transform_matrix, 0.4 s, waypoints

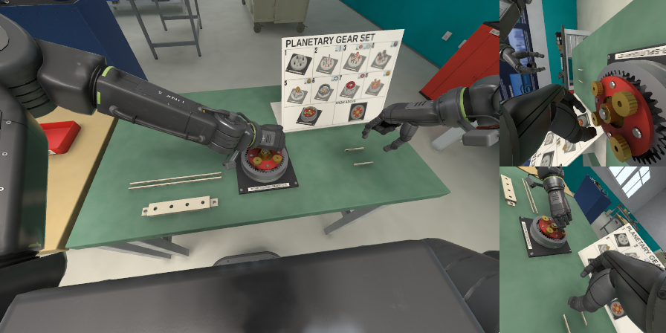R 352 -341 182, 1 0 -100, 82 58 1, 25, tips 12 13 105, 12 66 106, 5 36 62, -9 33 55, -18 33 50. L 447 -116 101, 67 -23 -71, 32 95 0, 18, tips 13 -18 105, 12 -61 106, 5 -36 62, -8 -34 56, -18 -33 49. Base. Head -7 57. Camera 122 -10 481, 54 -6 -84, -12 -99 0
right matrix: -0.576 0.817 0.007 0.352 0.818 0.576 0.001 -0.341 -0.003 0.007 -1.000 0.182; gripper: 0.025; thumb: 0.012 0.013 0.105; index: 0.012 0.066 0.106; middle: 0.005 0.036 0.062; ring: -0.009 0.033 0.055; little: -0.018 0.033 0.050
left matrix: -0.670 0.320 0.670 0.447 0.226 0.947 -0.227 -0.116 -0.708 -0.001 -0.707 0.101; gripper: 0.018; thumb: 0.013 -0.018 0.105; index: 0.012 -0.061 0.106; middle: 0.005 -0.036 0.062; ring: -0.008 -0.034 0.056; little: -0.018 -0.033 0.049
base: 0.000 0.000 0.000
head: -0.117 0.993

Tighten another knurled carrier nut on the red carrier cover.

right matrix: -0.576 0.818 0.007 0.352 0.818 0.576 0.000 -0.341 -0.004 0.006 -1.000 0.182; thumb: 0.013 0.013 0.105; middle: 0.005 0.037 0.062
left matrix: -0.702 -0.098 0.705 0.400 -0.072 0.995 0.067 -0.072 -0.708 -0.004 -0.706 0.100
